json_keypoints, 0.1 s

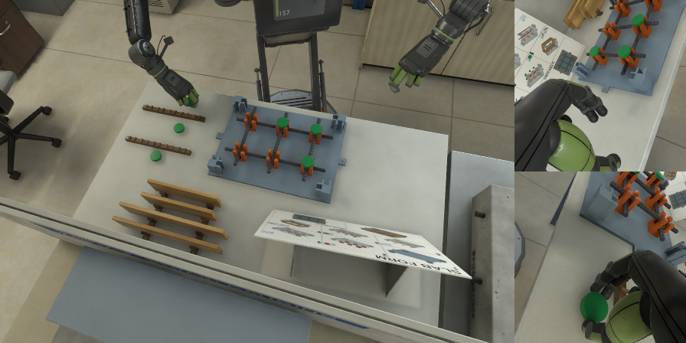R 235 -416 28, 0 0 -100, 58 81 0, 32, tips 15 22 125, 24 69 126, 6 69 125, -10 40 65, -21 39 59. L 403 254 193, 1 0 -100, -49 87 0, 49, tips 15 -15 124, 24 -79 125, 6 -78 125, -10 -40 66, -22 -40 60. Base. Camera 995 -144 916, -45 -5 -89, 8 99 -9
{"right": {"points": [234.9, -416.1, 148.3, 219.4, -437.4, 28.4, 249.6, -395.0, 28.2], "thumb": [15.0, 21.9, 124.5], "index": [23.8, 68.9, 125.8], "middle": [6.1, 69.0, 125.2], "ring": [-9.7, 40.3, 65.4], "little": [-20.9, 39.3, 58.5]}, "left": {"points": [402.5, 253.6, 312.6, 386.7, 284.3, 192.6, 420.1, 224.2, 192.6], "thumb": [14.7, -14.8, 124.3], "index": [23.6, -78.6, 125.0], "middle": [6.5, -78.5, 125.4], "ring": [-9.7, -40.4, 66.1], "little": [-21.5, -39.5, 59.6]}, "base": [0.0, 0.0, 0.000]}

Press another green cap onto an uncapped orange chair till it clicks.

{"right": {"points": [244.1, -401.6, 180.8, 233.9, -416.7, 60.8, 254.1, -386.5, 60.8], "thumb": [16.0, 34.5, 122.1], "index": [22.8, 61.0, 123.8], "middle": [6.1, 64.5, 123.2], "ring": [-9.8, 40.2, 62.4], "little": [-20.4, 39.1, 55.8]}, "left": {"points": [402.2, 253.9, 312.6, 386.4, 284.7, 192.6, 420.0, 224.2, 192.6], "thumb": [14.8, -14.3, 124.3], "middle": [6.4, -78.9, 125.2], "ring": [-9.7, -40.6, 66.0], "little": [-21.6, -39.6, 59.4]}, "base": [0.1, 0.0, 0.000]}
